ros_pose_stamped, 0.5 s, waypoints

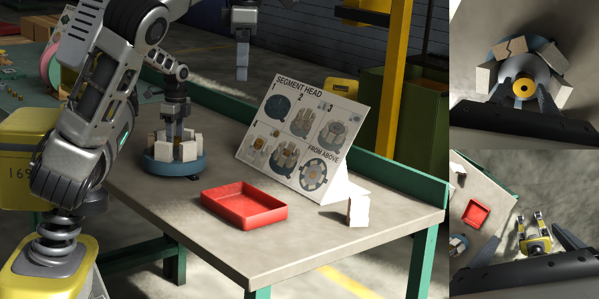R 340 18 485, 0 0 -100, 0 -100 0, 110. L 136 703 96, 0 0 -100, 34 94 0, 53. Base. Camera 364 -1327 798, -4 94 -34, 100 5 4
right_pose: {position: {x: 0.3405, y: 0.0177, z: 0.4854}, orientation: {x: -1.000, y: 0.000, z: 0.000, w: 0.000}}
right_gripper: {position: 0.1100}
left_pose: {position: {x: 0.1357, y: 0.7028, z: 0.0959}, orientation: {x: 0.175, y: 0.985, z: 0.000, w: 0.000}}
left_gripper: {position: 0.0530}
base: {forward: 0.0000, left: 0.0000, turn_left: 0.000}

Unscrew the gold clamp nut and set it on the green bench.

right_pose: {position: {x: 0.3405, y: 0.0177, z: 0.4853}, orientation: {x: -1.000, y: 0.000, z: 0.000, w: 0.000}}
left_pose: {position: {x: 0.1360, y: 0.7030, z: 0.0960}, orientation: {x: 0.664, y: 0.748, z: 0.001, w: 0.001}}
